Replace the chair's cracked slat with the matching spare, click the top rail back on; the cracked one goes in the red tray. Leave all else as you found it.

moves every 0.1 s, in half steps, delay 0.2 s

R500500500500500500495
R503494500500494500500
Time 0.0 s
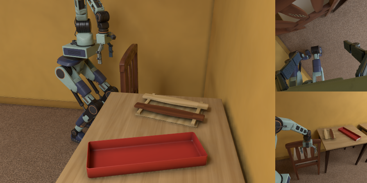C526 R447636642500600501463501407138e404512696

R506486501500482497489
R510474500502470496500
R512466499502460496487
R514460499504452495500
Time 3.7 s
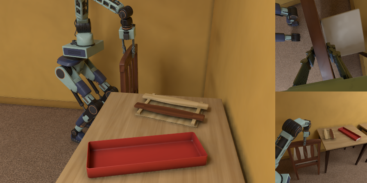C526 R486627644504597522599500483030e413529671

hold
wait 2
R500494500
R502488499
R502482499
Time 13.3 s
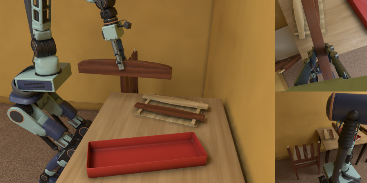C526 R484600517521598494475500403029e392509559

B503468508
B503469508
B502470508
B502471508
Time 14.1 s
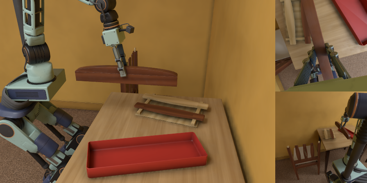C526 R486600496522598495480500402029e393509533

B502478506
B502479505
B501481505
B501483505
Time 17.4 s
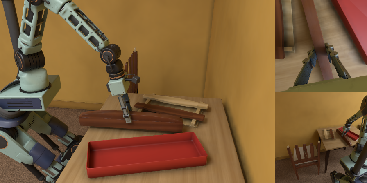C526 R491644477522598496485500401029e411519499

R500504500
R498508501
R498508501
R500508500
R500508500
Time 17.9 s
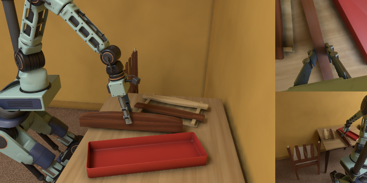C526 R491646477522598496485500401029e412519498

R500508500
R498508501
R500510500500500497500
R500498500
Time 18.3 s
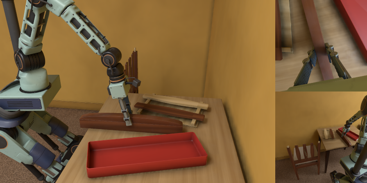C526 R491648477521598496485500401029e413520498

R500496500500500500500
hold
hold
hold
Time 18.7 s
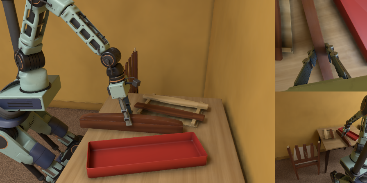C526 R491648478522598496485500401029e413520498

hold
R500500500500500500530
hold
hold
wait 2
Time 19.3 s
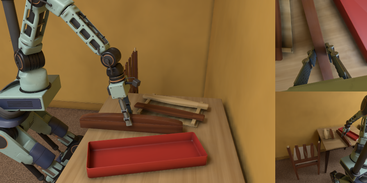C526 R491648477522597496485500401042e413520498

hold
hold
hold
R497474500
R498444501
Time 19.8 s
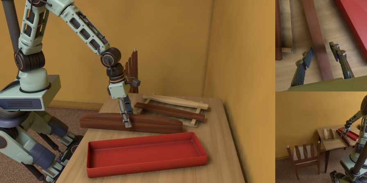C526 R491648477522598496485500401060e413520498

R499416508498496501500
R499402521494490505509
R495406546487482513500
R493426573480472520508
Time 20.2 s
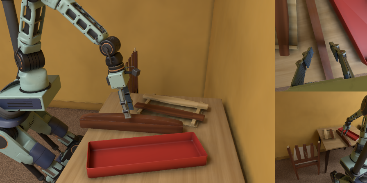C526 R491634479521598496487499401060e407516501

R485458585476464521500
R474484588476460518500
R466504584477462515500
R461514588475460514500
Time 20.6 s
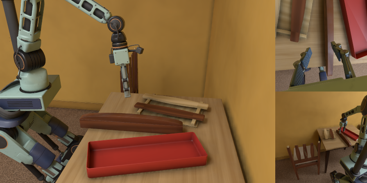C526 R487620497510598483515482403070e403510516

R459520587477460513500
R459518584477460513500
R459518587478460514500
R460518586478460514500
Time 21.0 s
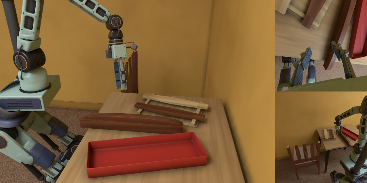C526 R479624516508594468546468417070e401509524

R460518583478460514500
R459518584477462513500e528510524
R459518587477460513500
R460518586478460514500
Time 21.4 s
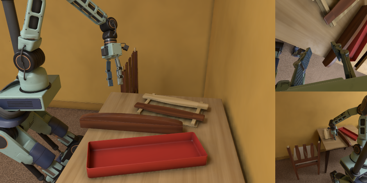C526 R470627535510588454571461442070e405510530

R459518587478460514500
R460518586477462513500
R460518586477460513500
R460518586478460514500
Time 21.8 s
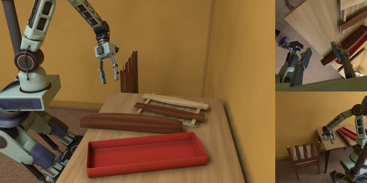C526 R462631554518580443589462474070e415515540

R462518585478462514500
R463520586477462513500
R466520587477460510500
R468522590479458509500e522554581
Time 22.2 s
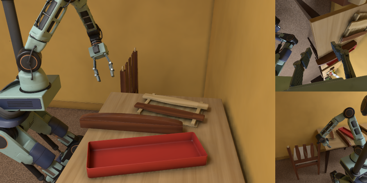C526 R454635573528572436595470508070e423524555

R475526589479458506500
R484530591479458506500
R491532593480458503500
R497534595479456499503
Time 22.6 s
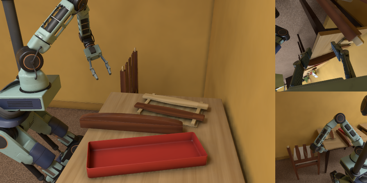C526 R448641593545563437588480543070e427536574

R503536596481456495500
R510540598482456493505e479568571
R516542596484456492500
R523546596486454491500
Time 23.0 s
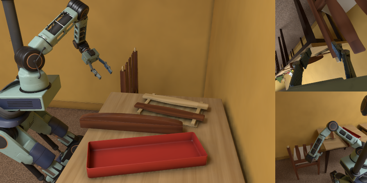C526 R449649615566552446569488571075e423551592

R525546599486452491500
R527544595487454490503
R525542589487458490500e478556534
R522538581488462491500
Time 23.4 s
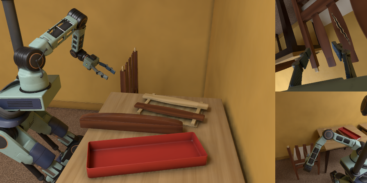C526 R455659636584541465540494591078e416565604

R517530562492468493500
R513520543495478496500
R509510521499488498500
hold
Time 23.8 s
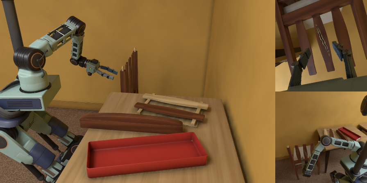C526 R458666650592535482519501598078e412574609

hold
hold
hold
R510502497
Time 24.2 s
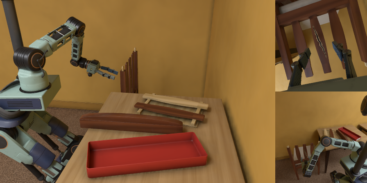C526 R459666651593534484517500599078e412574609

R528508491
R549516485498500501500
R561522481
R561520484498500501497
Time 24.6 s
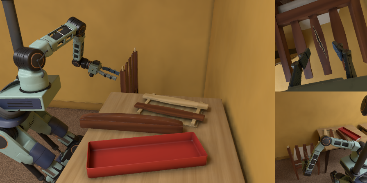C526 R465668649592535484517501599078e415574608

R555518486
R545516490500500500497
R543516490
R537514492
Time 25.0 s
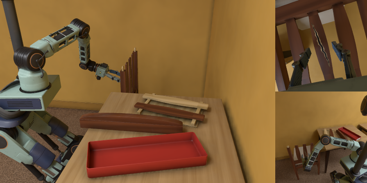C526 R477672645592535483517501598072e420576606

R534512494500500500500
R525508496500500500460
R512504499500500500460
R502500499500500500460
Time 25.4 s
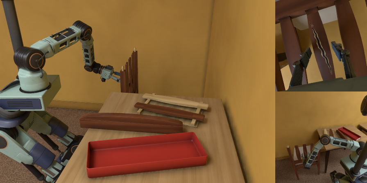C526 R484675644592535483518502598066e422579604

R499500498498500501460
R500500500498502501490
R499500498500502500490
R499500498500500500490
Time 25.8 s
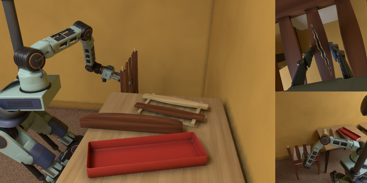C526 R485675644592535482518502598055e422579604

hold
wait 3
R500496500
R500486500
R500478500
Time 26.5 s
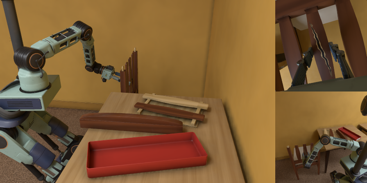C526 R484675644592535483518501598055e422578604

R500476500
R498474501
R498468501
R498462501
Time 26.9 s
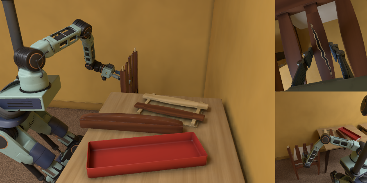C526 R485671644592535483518502598055e422574603

R500464500
R502472499
hold
hold
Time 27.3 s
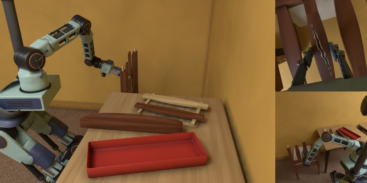C526 R484663644592535483518502598055e422568602

hold
R482480503
R464458505
R444434503501502502500
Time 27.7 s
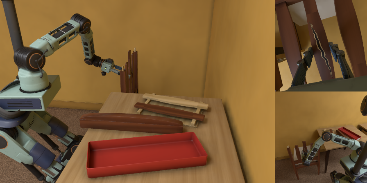C526 R484662644592535482518502598055e421567602

R432418494504508505500
R429406476506516511500e481424469
R434404457508524514500e490420455
R449404436511530517500
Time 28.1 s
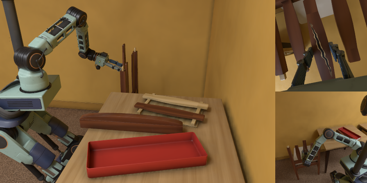C526 R471647644590538481521500598055e416552597

R465408421510536520500
R485414405511540521500
R499420397511542521500
R508426393511542521500
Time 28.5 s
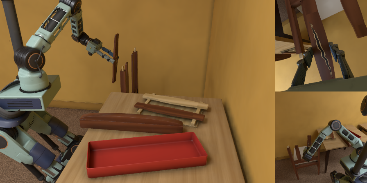C526 R461626629578552465543496590055e414533582

R511426393510542523500
R513426392510542523500
R511428396510542520500
R511426393510542520500e479462420
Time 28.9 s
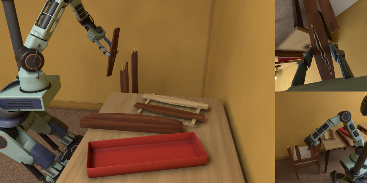C526 R462610606555567450568498573055e412519562

R511428393511542521500
R516434389513544520500
R520444389512544516500
R528462388512546509500
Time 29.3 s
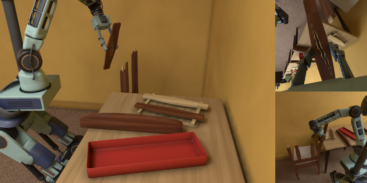C526 R464594583526579445588504548055e405512546

R536480386514546505500
R542502390514544499500
R547518391512544493500
R549528389514544489500
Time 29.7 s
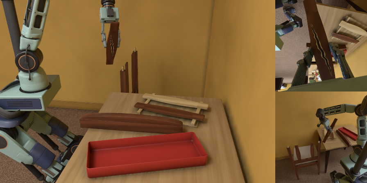C526 R470587558502586450598507516055e402509537

R548532388516544488500
R542534387516542485500
R538536385517540482500
R534536386517538482500
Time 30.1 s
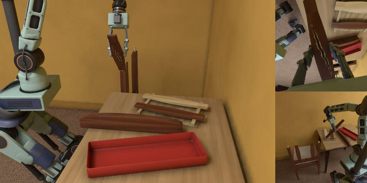C526 R480594533494592461598499482055e404510530

R534538383518538481500
R532540384518536481500
R531540386518536481500
R530540388518536481500
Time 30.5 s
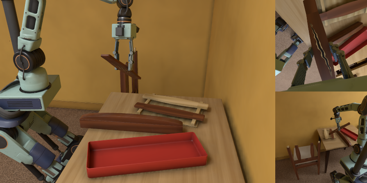C526 R487603508497597476588491453055e404510522

R532538387517536482500
R532538384517538482500
R533540382518538481500e524526433
R531540383517538479500e521530429
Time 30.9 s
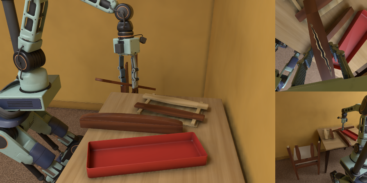C526 R493611482505599489569488429055e410514511

R532540384517538479500
R533538389518536481500
R532540384518536481500
R529538390517536482500
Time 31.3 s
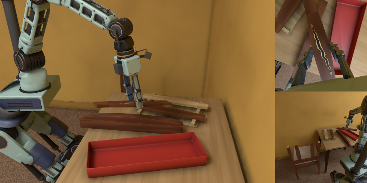C526 R500620457518598499544491411055e415522495

R527532404515532483500
R522524430510524487500
R516516452506516491500
R510506477504508495500
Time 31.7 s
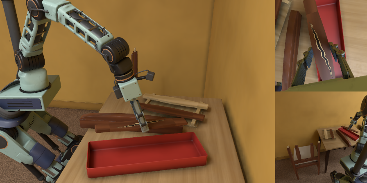C526 R505628433531595505520499402055e418534480

hold
hold
hold
hold
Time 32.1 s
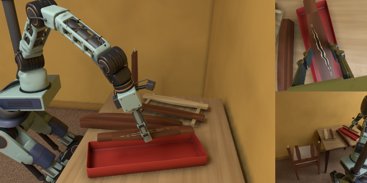C526 R507630429534594506514501401055e418536478

hold
R498520501
R498542504499500498500
R498560507
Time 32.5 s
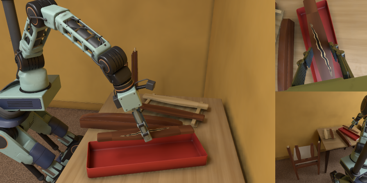C526 R507631429534594506514501401055e419536478

R498562507499500498500
R499556506
R500544503
R500536503
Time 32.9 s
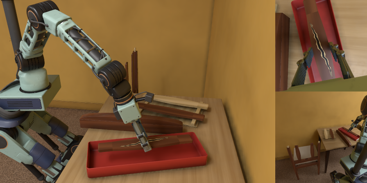C526 R506645430535594505514500401055e420539476

R500536500
R500534500
R500530500500500500519
R498516501
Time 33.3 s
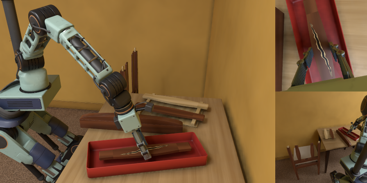C526 R506653430535594505514500401055e421543474

hold
hold
hold
hold
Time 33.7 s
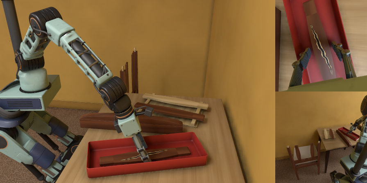C526 R506655431535594505514500401074e422543473

R500476500
R501448502
R501420504
R503404510500502500500
R510408540500508500500
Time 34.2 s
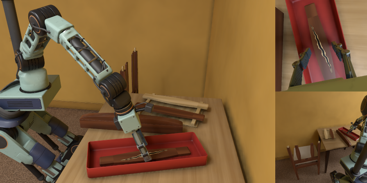C526 R506647431535594505514500401074e420539476

R519422574500514500500
R524452600501520502500
R528476612501522502500
R529490616498522501500
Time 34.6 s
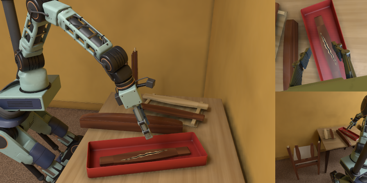C526 R509629442536593502506500400074e418527489

R528492619500524500500
R529496616501524502500
R529500616501524502503
R530502618501522502500
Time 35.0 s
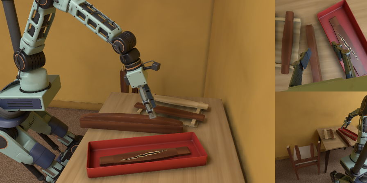C526 R516626467535594495488500401074e420521506

R528504619501522502503
R529508616500524500500
R530516611500522500500
R532538581500518500500
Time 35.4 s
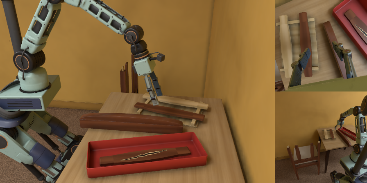C526 R523627493533594490471499404079e425521522

R531560544501512502500
R525560516
R517544502502500499500
R508522497
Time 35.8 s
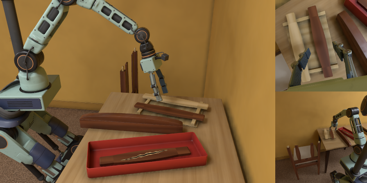C526 R530636508530594485460499408079e434527530

hold
hold
hold
hold
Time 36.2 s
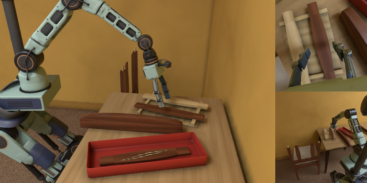C526 R532641508531594486460499408079e435529529

R505516494
R510532490502500499496
R513540490
R514540492499500498493
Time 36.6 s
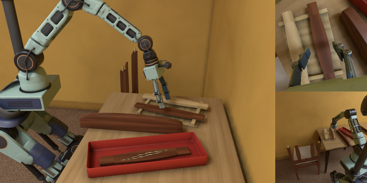C526 R533644507531594486460500408079e437531529

R512536496
R509530496
R505516496502500499500
hold
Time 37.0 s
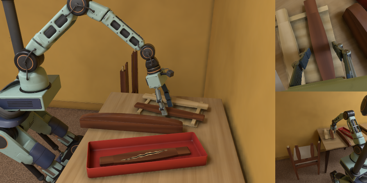C526 R535652505531594486460500408072e442535528

hold
R500500500500500500460
R500500500500500500460
R500500500500500500460
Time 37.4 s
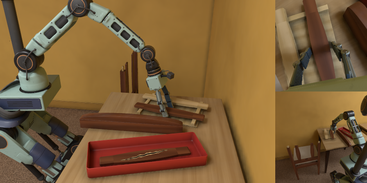C526 R535653505532594487460500408066e442536527

R500500500500500500460
R500500500500500500490
R500500500500500500490
R500500500500500500490
